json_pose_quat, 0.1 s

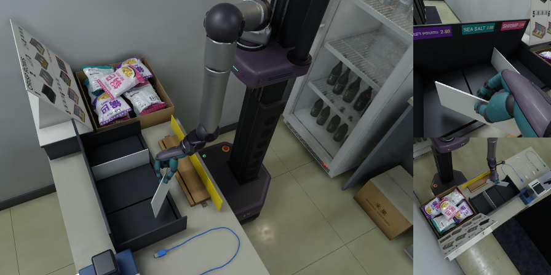R 506 284 948, 32 39 -86, 76 -65 -1, 0, tips 15 38 124, 23 52 125, 6 51 126, -11 43 56, -22 41 51. Base. Camera 683 838 1896, -32 -55 -77, -90 42 8
{"arm": {"position": [0.506, 0.284, 0.948], "rotation": [0.113, -0.876, -0.406, -0.236], "gripper": 0.000, "thumb": [0.015, 0.038, 0.124], "index": [0.023, 0.052, 0.125], "middle": [0.006, 0.051, 0.126], "ring": [-0.011, 0.043, 0.056], "little": [-0.022, 0.041, 0.051]}, "base": [0.000, 0.000, 0.000]}

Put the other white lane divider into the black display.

{"arm": {"position": [0.526, 0.278, 0.946], "rotation": [0.085, -0.913, -0.317, -0.243], "thumb": [0.016, 0.049, 0.120], "index": [0.022, 0.049, 0.124], "middle": [0.006, 0.045, 0.123], "ring": [-0.011, 0.043, 0.055]}}
